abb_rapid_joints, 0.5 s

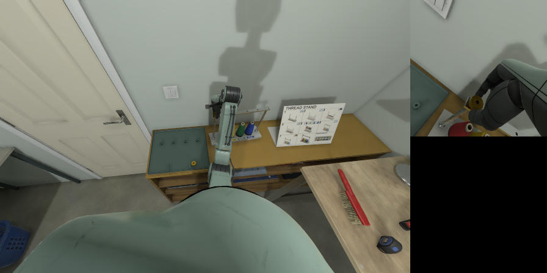R joints -14 32 104 13 -100 -15, 670 216 282, 2 2 -100, 81 58 3, 14, tips 18 33 148, 21 80 150, 8 53 84, -13 50 74. Torso joints 744. Base. Head 24 54. Camera 98 30 865, 54 24 -81, 41 -91 0
MoveAbsJ [-14.2,32.3,104.5,13.2,-99.8,-14.5], vmax, fine, tool0;
g_MoveTo 14.5;
Set_thumb [18.0,33.2,148.4];
Set_index [20.9,80.0,150.0];
Set_middle [8.4,53.5,83.8];
Set_ring [-13.4,50.5,73.8];
Set_torso [744.3];
Set_base [0.0,0.0,0.0];
Set_head [24.1,53.7];

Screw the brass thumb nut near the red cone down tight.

MoveAbsJ [-14.3,32.3,104.5,13.1,-99.8,-14.5], vmax, fine, tool0;
g_MoveTo 10.9;
Set_thumb [0.3,37.9,148.4];
Set_index [39.1,76.4,150.0];
Set_middle [8.4,53.5,83.5];
Set_ring [-13.3,50.5,73.2];
